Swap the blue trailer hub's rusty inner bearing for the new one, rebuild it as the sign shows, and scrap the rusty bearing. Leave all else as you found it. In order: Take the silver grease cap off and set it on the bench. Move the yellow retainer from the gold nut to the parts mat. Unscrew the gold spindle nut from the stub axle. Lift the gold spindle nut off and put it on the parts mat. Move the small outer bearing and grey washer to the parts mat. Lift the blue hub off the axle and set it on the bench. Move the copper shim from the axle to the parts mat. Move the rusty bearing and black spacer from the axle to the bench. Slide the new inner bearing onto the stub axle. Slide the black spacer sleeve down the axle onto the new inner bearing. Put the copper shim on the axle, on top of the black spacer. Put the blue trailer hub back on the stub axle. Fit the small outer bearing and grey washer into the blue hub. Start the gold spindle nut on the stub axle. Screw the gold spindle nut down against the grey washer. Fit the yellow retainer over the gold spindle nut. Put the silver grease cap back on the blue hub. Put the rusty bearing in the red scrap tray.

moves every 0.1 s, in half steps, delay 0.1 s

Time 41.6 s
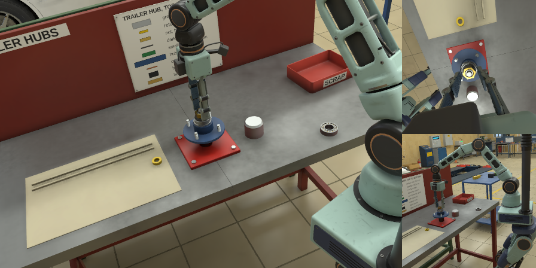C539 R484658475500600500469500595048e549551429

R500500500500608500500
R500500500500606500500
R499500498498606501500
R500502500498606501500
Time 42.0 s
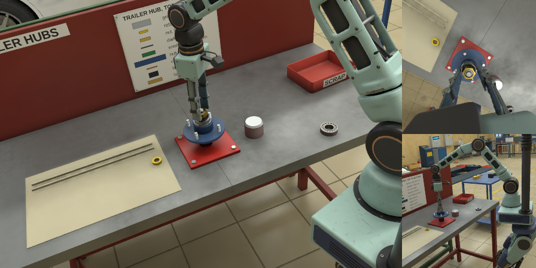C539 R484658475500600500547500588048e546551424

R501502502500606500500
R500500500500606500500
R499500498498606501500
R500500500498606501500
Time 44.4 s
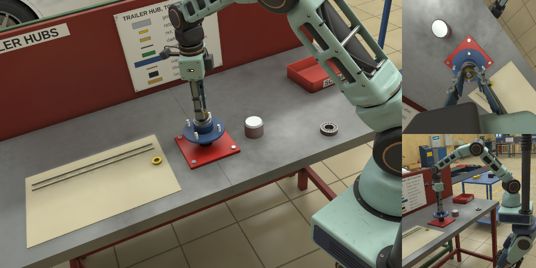C539 R484658476500600500487500401031e532552411

R500500500500416500500
R499498498500396500500
R499498498502394499500
R499498498502392499500
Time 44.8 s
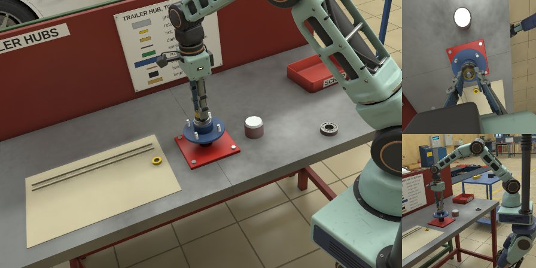C539 R484658476500600500547500412031e535552413

R499498498502392499500
R499498498502392499500
R501498497502392499500
R501496497502392499500
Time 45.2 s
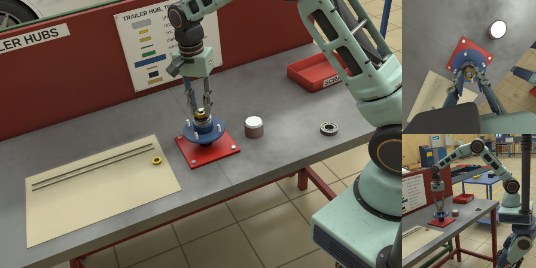C539 R484658476500600500596500472031e538551417

R501496497500394500500
R501496497500394500500
R501496497502392499500
R501496497502392499500
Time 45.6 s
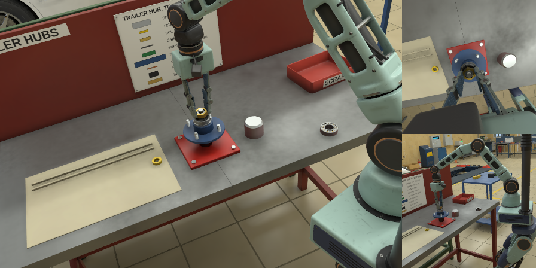C539 R484658476500600500586500551031e542551421

R502496499500394500500
R502494499500392500500
R504494498502392499500
R504494498502394499500
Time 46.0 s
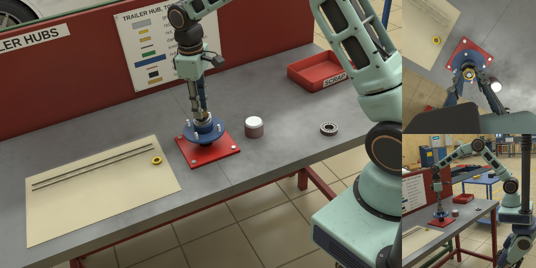C539 R484658476500600500523500597031e546551425

R504494498502394499500
R504494498502394499500
R502494499503392501500
R503494501503392501500
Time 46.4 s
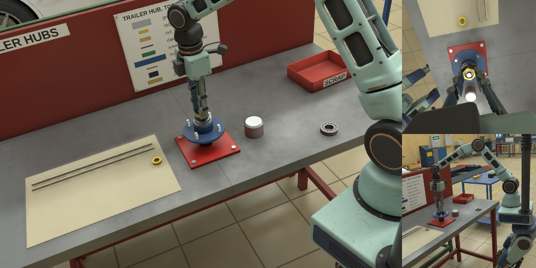C539 R484658475500600499447501585031e549552429

R503492501503392501500
R503492501503394501500
R503492501503394501500e525506524
R503492501503392501500
